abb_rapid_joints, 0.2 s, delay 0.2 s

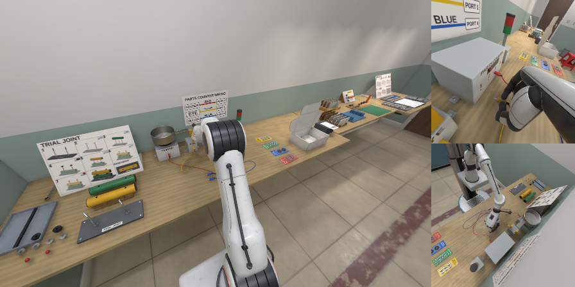R joints 9 34 92 -67 47 110, 756 -223 44, 34 2 -94, 7 -100 1, 0, tips 24 52 155, 26 78 157, 9 64 89, -14 61 79, -31 59 72. Torso joints 426. Base. Camera 20 117 707, 71 -35 -61, -44 -90 0
MoveAbsJ [9.4,33.7,91.7,-67.1,46.8,110.1], vmax, fine, tool0;
g_MoveTo 0.0;
Set_thumb [24.4,51.6,154.8];
Set_index [25.9,78.5,157.2];
Set_middle [9.4,64.1,89.1];
Set_ring [-14.2,60.9,79.4];
Set_little [-31.0,59.1,71.8];
Set_torso [426.1];
Set_base [0.0,0.0,0.0];

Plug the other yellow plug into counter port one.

MoveAbsJ [8.8,37.0,87.3,-67.2,50.7,111.7], vmax, fine, tool0;
g_MoveTo 0.4;
Set_thumb [25.4,63.3,149.5];
Set_index [28.1,66.5,150.6];
Set_middle [9.4,64.2,89.2];
Set_ring [-14.4,61.3,79.0];
Set_little [-30.4,59.1,71.8];
Set_base [0.0,0.1,0.0];
